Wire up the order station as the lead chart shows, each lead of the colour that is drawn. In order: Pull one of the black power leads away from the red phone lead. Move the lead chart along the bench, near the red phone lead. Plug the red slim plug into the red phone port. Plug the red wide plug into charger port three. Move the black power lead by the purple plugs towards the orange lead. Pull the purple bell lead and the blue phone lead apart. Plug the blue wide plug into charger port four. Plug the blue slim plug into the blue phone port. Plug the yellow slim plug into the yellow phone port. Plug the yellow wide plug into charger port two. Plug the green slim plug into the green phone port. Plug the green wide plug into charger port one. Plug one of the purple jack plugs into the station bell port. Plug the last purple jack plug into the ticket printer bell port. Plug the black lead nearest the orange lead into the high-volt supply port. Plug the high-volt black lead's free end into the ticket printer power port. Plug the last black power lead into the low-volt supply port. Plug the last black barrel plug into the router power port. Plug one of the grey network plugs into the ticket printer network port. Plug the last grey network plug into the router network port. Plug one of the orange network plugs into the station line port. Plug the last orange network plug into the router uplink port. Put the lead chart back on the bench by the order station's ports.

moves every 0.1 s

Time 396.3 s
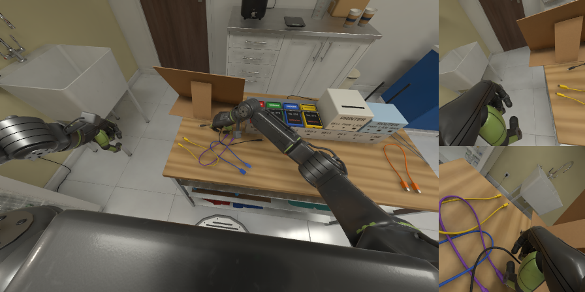C556 R500639363505598517403500526006t517532606i518562607m506543574r490540566l479539559e570594294 L416599321525597508532500405009t518471607i518436608m506457574r490460566l479461560e368532233 E507557

R501502499t500505500i500495500
hold
Ri501495500
Ri501495500
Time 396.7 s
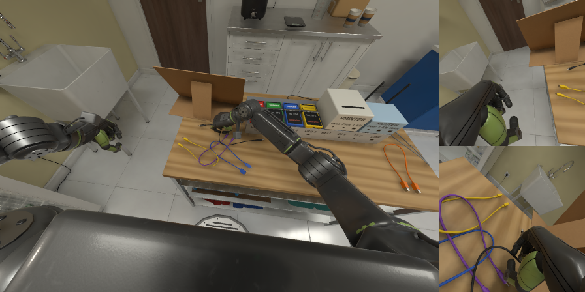C556 R501640363505598517403500526000t517537606i518558608m506543574r490540566l479539559e570595294 L416599321525597508532500405009t518471607i518436608m506457574r490460566l479461560e368532233 E507557

Ri501495500
Rt500501500i500495500
Rt500502500i500495500
Rt500504500i500495499
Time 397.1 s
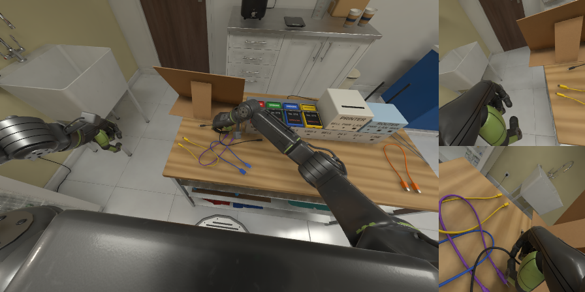C556 R501640363505598517403500526000t517537607i519553608m506543574r490540566l479539559e570595294 L416599321525597508532500405009t518471607i518436608m506457574r490460566l479461560e368532233 E507557

Rt500505499i501495498
Rt500501499i500498499
Rt500505497i501494497m500500499r500500499
Rt501509495i502491495m500500497r500500497l501500498
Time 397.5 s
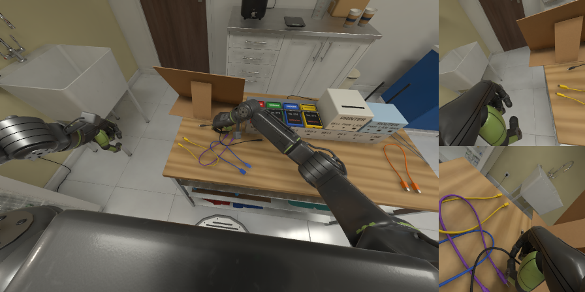C556 R501640363505598517403500526000t517537607i519552609m506543574r490540566l479539559e570595294 L416599321525597508532500405009t518471607i518436608m506457574r490460566l479461560e368532233 E507557

Rt501511494i502489493m500500497
Rm500500497r500500497l501500497
Rm500500497r500500497l501500497
Rm500500497r500500497
